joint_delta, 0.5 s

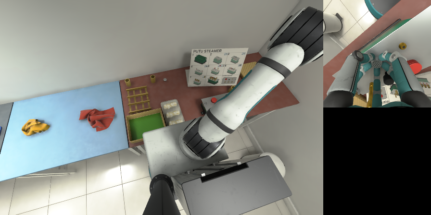R joints 62 38 121 0 22 -60, 264 -382 123, 0 0 -100, 100 -2 0, 26, tips 0 -22 147, 19 -7 147, 11 16 147, -13 17 147, -21 -7 146. Torso joints 812. Base. Camera 0 168 937, 42 -11 -90, -27 -96 0

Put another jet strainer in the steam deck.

R499503499499498502525t500490500i513496499m509512499r493510499l493498500 B500500500
